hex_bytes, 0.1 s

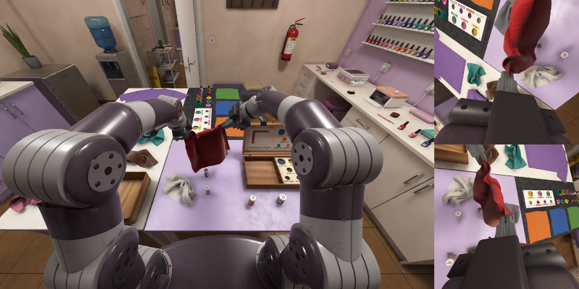R 38 384 502, -55 74 39, 1 -46 89, 2. L -144 422 475, -2 89 46, 23 45 -86, 2. Base. Camera 1538, 0 71 71, 100 0 0

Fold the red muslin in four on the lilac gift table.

7B07D97F281A7D77DBF8B7F47D97CF81377285CFFF800800800
